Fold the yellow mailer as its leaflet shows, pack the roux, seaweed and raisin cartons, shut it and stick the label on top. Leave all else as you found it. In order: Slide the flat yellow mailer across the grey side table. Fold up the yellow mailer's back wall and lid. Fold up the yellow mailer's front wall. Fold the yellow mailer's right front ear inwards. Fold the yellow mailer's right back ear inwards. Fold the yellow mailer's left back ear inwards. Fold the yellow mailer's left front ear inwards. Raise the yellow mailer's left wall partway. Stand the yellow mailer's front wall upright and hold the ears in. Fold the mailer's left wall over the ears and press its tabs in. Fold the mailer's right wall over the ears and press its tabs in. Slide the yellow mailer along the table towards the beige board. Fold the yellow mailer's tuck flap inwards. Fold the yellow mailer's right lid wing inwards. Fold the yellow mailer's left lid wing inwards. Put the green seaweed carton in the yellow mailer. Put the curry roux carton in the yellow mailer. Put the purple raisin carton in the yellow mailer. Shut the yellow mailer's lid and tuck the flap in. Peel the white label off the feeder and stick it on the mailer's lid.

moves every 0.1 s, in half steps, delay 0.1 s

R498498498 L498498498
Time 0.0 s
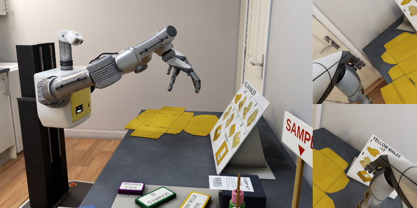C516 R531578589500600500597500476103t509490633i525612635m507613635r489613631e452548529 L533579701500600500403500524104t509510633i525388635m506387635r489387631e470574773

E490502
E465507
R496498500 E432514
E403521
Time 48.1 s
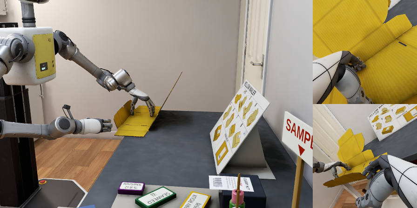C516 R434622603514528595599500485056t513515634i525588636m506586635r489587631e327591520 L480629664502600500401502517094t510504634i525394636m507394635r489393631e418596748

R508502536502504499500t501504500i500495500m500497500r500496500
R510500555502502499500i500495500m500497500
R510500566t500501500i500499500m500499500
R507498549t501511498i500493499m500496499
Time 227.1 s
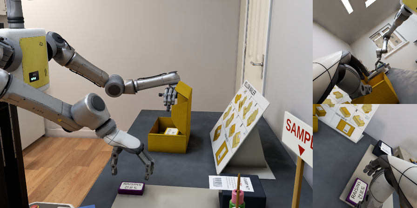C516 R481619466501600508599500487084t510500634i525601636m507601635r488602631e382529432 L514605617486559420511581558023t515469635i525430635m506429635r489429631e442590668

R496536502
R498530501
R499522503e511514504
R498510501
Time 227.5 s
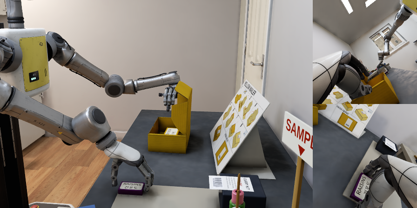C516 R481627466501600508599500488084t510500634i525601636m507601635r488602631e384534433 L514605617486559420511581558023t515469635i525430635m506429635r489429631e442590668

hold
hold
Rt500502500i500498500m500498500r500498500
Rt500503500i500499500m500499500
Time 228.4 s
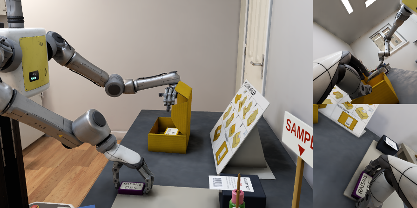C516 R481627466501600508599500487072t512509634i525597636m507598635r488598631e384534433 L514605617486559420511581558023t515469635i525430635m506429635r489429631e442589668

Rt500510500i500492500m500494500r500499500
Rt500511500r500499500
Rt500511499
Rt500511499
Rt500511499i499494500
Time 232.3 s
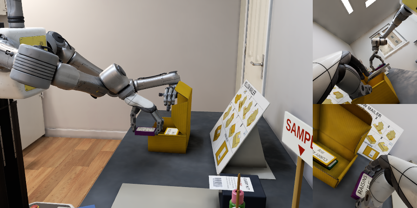C516 R491604533501600508598500483070t512509634i525595635m507596635r489596631e426535458 L514606617486559420511581558023t515469635i525430635m506429635r489429631e442590668

R519500605t500511500e569518585
R521502605t500511499e564516588
R522502602t500511499e556520589
R532502591t500511499e548514586
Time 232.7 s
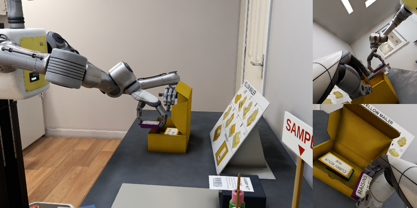C516 R496604556501600507598501482070t512509634i525595635m507596635r489596631e439538477 L514606617486559420511581558023t515469635i525430635m506429635r489429631e442590668

R542506573t500511500
R555512550t500511500
R565518528t500511500
R558530511t501511500m500497500
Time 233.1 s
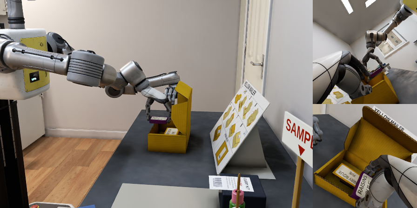C516 R507607571500600507598501482070t512509634i525595635m507596635r489596631e446541492 L514606617486559420511581558023t515469635i525430635m506429635r489429631e442590668

R545538502t501511500
R527540497t501511500e502526519
R513540494t501511499e499524512
R504536494t501511499r499499500e495526504
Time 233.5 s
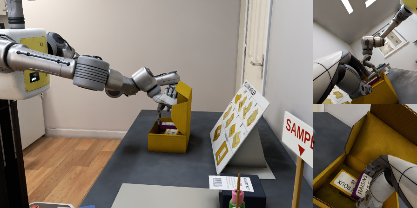C516 R515615573500600507598501482070t512509634i525595635m507596635r489596631e447546496 L514606617486559420511581558023t515469635i525430635m506429635r489429631e442590668

R498532496501500497500t501511499e495528504
R497520497t501511500e497518503
R498506496e498508501
Re502502504
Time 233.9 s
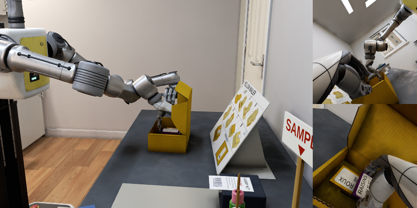C516 R516621572501600508598500482070t512509634i525595635m507596635r488596631e446550497 L514605617486559420511581558023t515469635i525430635m506429635r489429631e442590668

hold
Rt501513499i500493500m500496499 L497498497
Rt501521498i499488500m500494499r500498500 L494512476
Rt501522498i499487500m500493499 L489530450
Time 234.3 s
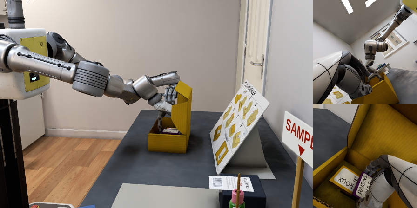C516 R516621572502600508598500482070t512509634i525595635m507596635r488596631e446549497 L514606616486559420511581558023t515469635i525430635m506429635r489429631e442591667

Rt500509500i500495500m500497500r500499500 L487536447
Rt500499500i500499500m500500501 L490532458
R497498499i500501500r500501500 L492524473
L495520485
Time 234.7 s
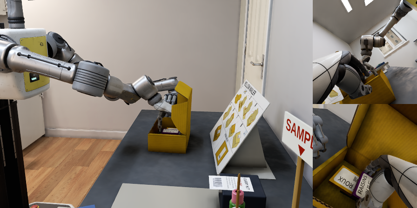C516 R516621572501600508598500482072t512508634i525595635m507596636r488596631e446549497 L512614607485558420511581557023t515469635i525430635m506429635r489429631e440594662

Rt500501500m500501500 L495518494
Rt500499500i500501500m500502499r500502500 L497516497
Rt499496500i500505500m500506499r500505500 L497514497
Rt498490500i500509500m500508500r500508500 Lm500504500
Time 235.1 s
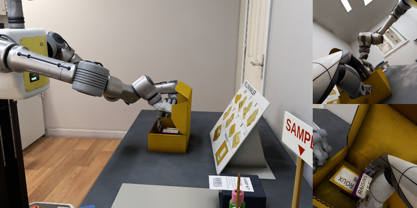C516 R516621572502600508598500482074t511507634i525597635m507598635r488598631e446549497 L512617606486558420511582557026t515469635i525428636m506425635r489429631e441593661

Rt499492500i500507500m500506500 Lm500506500
Ri500502500m499502500r501503500 Li499503500m500507500
Li499504499m500508499
R499496498t500501500
R495474498t500502500m500499500r500498500 Li500504499m500509499
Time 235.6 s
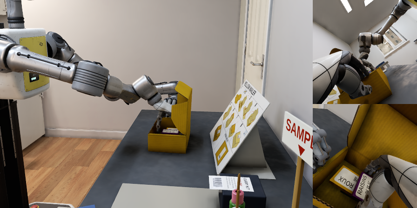C516 R516621572502600508598500482089t510498634i525604635m506604635r489605631e446549497 L512617606486557419511582556026t515469635i525428636m507425636r489429631e441593661

R487446499t500510501i500495501m500497500r500497500 Li500504499m500510499
R466434498t500502500i500498500r500498500
R445438494t500508500i500496500m500497500r500497500e495462469 Li500504499m500511498
R430442495497500499500t500497499i500502499m500499500r500499500e494464472
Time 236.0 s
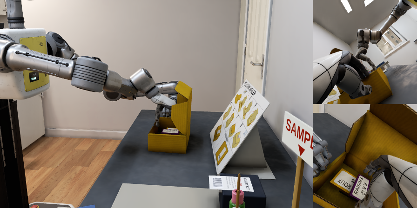C516 R511610572502600508598499482081t511504634i525600636m506601635r489602631e446543492 L513617606486557419511582556025t515469635i525429635m507426636r489429631e441593661

R421442500497500497500t500500499i500499500m500497500r500497500e498462481 Lm499511498
R428432515493500494500t500504500i500498500r500497500 Li499503500m499512498e505498498
R441420529489500490500t500513500i500493500m500496500r500497500 Li499503500m499511498
R463408539488500488500t500501500i500499500m500498500 Lm499512497
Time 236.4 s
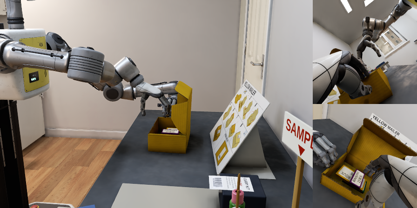C516 R496596574507600504598494482076t511506634i525599636m506599635r489599631e446533491 L512616606486557419511582556024t515469635i525430635m507427636r489429631e442593661

R481408539490500492500t499498500 Lm499512496
R508404536493500494500t499494500m500501500
R532406532496500495500i500499500m501500500e509440544 Li500502499
R553418524t499495500i500502500m500503500r500503500e506446537 Lm500513495
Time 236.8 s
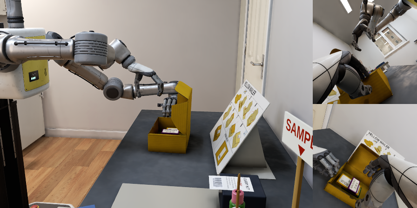C516 R494576582514599498597486482075t511507634i525598636m506597635r489598631e449521500 L512616606486557419511582556024t515469635i524431636m506428636r489429631e442593661

R568432515501500502500t499494500i500503500m500504500r500504500
R584458502502500504500
R596482489502500504500 Li500501500m500514495
R600502483502500504500e505510522
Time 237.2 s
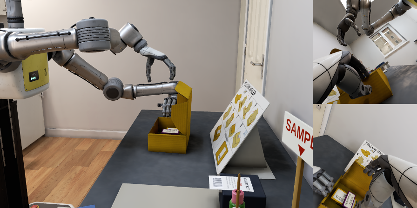C516 R510564585512599498598488482084t510501634i525601636m506601635r489602631e450516506 L512616606486557419511582556024t515469635i525430635m507428636r489429631e442593661

R597516481502500505500e508510532
R576532483502500505500e507524525 Li500501500m499515495
R549550487503500507500e507536521
R522568490501500508500e505540515 Li500501500
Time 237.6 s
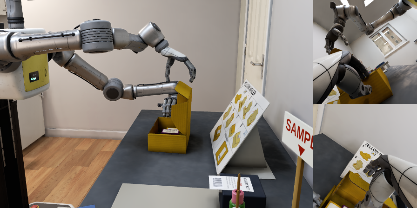C516 R528568582506600499598494482084t510500634i525601636m506601635r489602631e451520511 L513616606486557419511582556024t515469635i525430635m507428636r489429631e441593661

R505578496501500508500 Le505498496
R499554498502500505500 Lm499516495
R498522496 Li500501500
R497506497 Lm499517494
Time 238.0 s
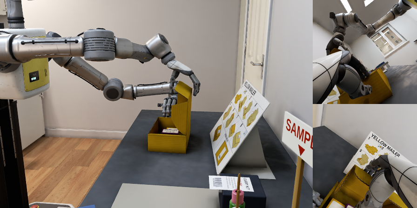C516 R530581581500600500598500482084t510500634i525601636m506601635r489602631e452525512 L512616606486557419511582556024t515469635i525430635m507428636r489429631e441593661

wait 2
Lm499517494
Lm499518494
R500500496 Li500500499
hold
